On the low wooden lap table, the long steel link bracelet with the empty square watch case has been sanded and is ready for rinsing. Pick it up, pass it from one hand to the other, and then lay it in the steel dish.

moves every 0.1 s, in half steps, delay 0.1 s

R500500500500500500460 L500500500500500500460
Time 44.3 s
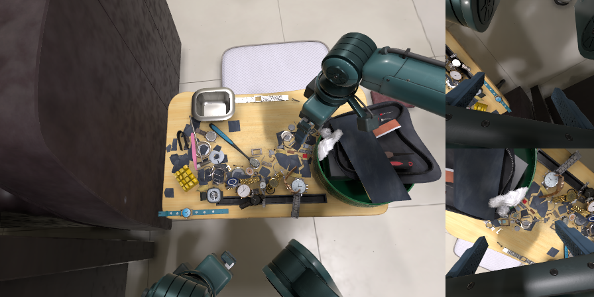C569 R536645314500600501430500429110e590570265 L477641231500600500429500429110e453585159

R497498512502494501460 L501492503499494497460
R493494529501484503460 L500480507501486491460
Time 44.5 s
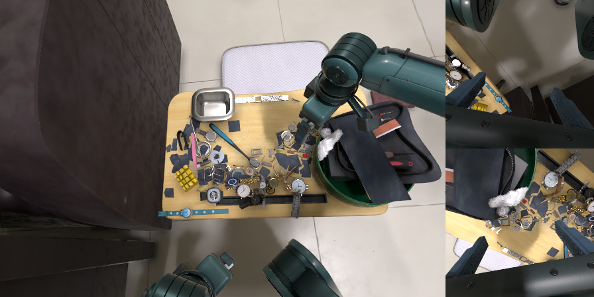C569 R536645314500600501431500428106e590570265 L477641231500600500430500429103e453585159

R486488553501472506460 L501464513503474485460
R478484577503458509460 L505448518504460479460
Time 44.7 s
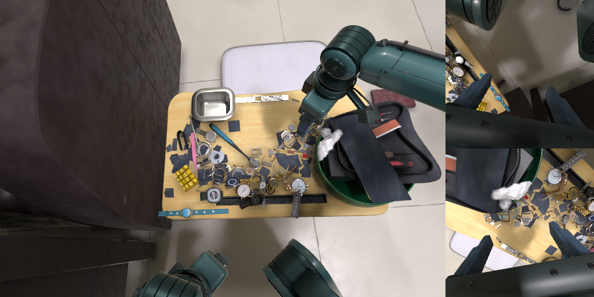C569 R535644318498600501436500423088e589569266 L477638232505600501435504424085e454585159

R474480593504448512460 L504438522503452473460e510502499
R474478598504446512460 L502434526504450472500e495498504
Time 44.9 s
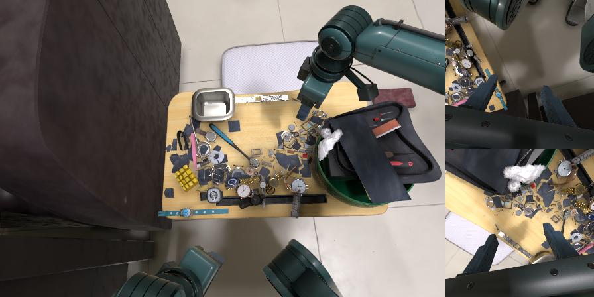C569 R532642328494600502451498413070e586568271 L477632234513599504450510414067e455586159

R474478598505446511465 L501432527504448472500e498500503
R474480593505448511500 L501432527504448472500e498498503
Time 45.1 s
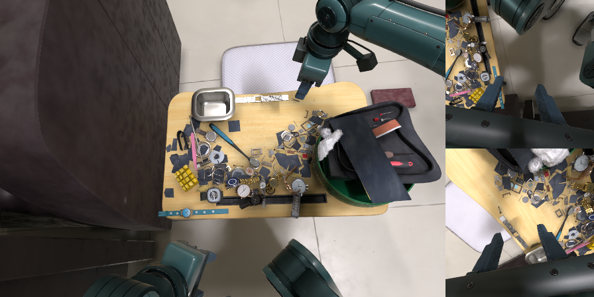C569 R530639339489599501470498405052e580566277 L477624237523597509469516406049e455585159

R477482578505456511500 L503430528504448472500e498498503
R483488554504468508500 L501430527504450472500e493498503
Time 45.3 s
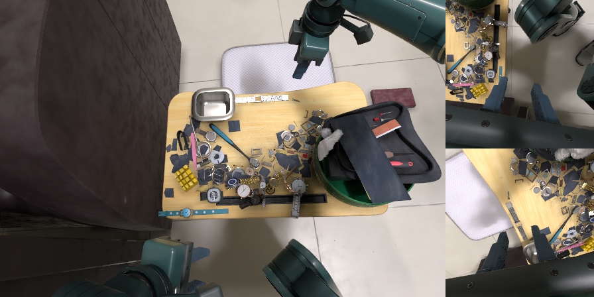C569 R527637349485599500488499401034e571563283 L478616240531594516490520402040e455585159

R493494529502482504500 L501430527504450472500e498500503
R498498511 L500430529504448472500e496498502
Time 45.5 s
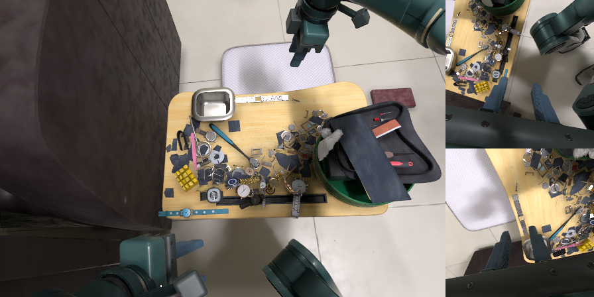C569 R526636353482598500499500400030e565560287 L478609243537590524511521403040e454585159

R501500503 L500428529504448472500e501498503
R500500500501500498500 L497430529504448472500e498498503
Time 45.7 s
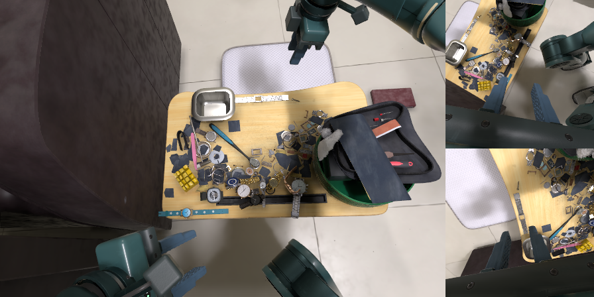C569 R526636354482598500500500400030e563559288 L478601246541585533533520408040e454585160

L497430529505448470500e496498502
L496430528504450472500e498498506
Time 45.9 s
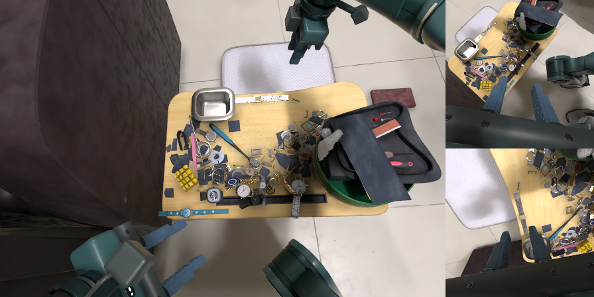C569 R526636354483598500500500400030e563559288 L477593250542580543552517416040e454585160

L496430528504450472500e505500511
L496434528504452472500e501498510
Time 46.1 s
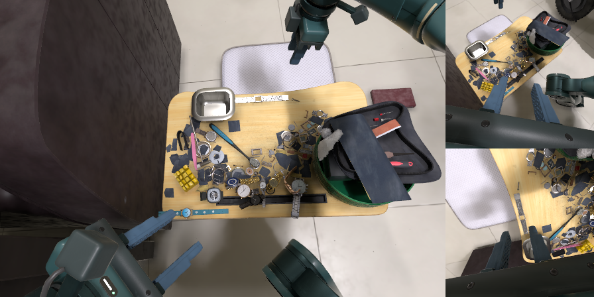C569 R526636354483599500500500400030e563559288 L477585253542575552569511428040e453585161

L496444521504460476500e501498510
L497460515503470485500e497498508
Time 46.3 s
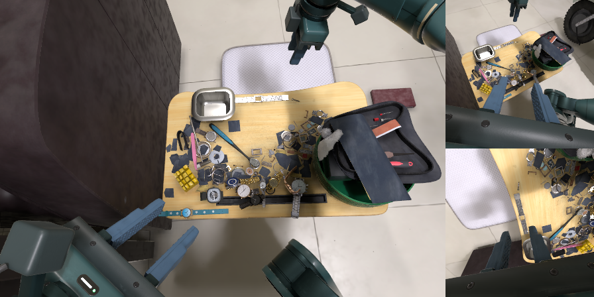C569 R526636354483599500500500400030e563559288 L477578256539570560581504442040e454585162

L499478509501482491500e494498506
Le494498501
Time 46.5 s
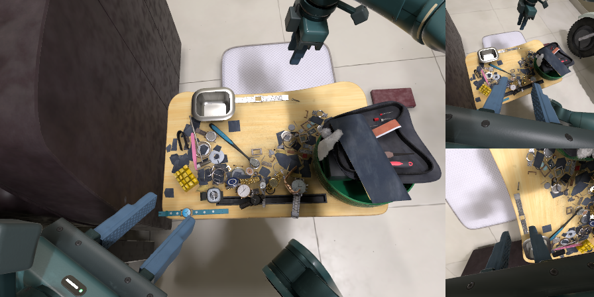C569 R526636354483599500500500400030e563559288 L476574257537567564587501450040e454584163

hold
hold
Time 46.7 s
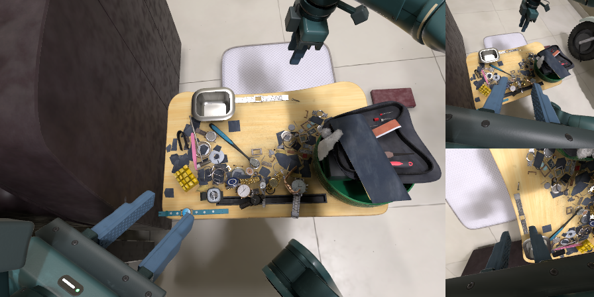C569 R526636354483599500500500400030e563559288 L476574257536567565587500451040e453584163

R500502500 L500502500
R500512500e497512501 L500512500e500512500
R499528502e498528499 L500528500e500528500
